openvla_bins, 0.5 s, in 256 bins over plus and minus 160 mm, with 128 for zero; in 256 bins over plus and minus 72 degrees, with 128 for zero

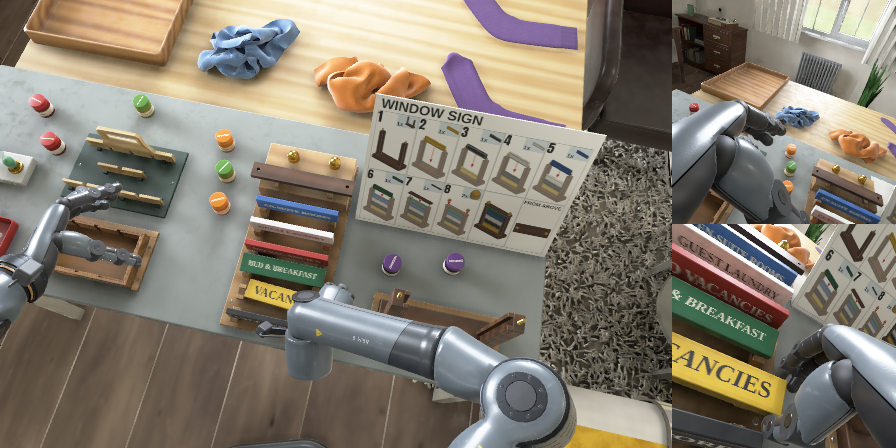R -19 174 1004, -3 34 94, 44 -84 32, 36, tips 17 20 124, 26 73 125, 6 71 125, -13 40 66. L -312 2 721, 68 -3 73, 42 83 -35, 96, tips 17 13 122, 29 -106 123, 6 -107 125, -18 -107 121. Base. Camera 1858, 0 -36 -93

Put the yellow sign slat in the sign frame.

135 129 127 127 129 126 39 128 136 127 127 122 127 128 122 126 128 128 124 128 128 128 128 128 128 255 128 128 128 128 128 128 128 128 128 128 128 128 128 128 128
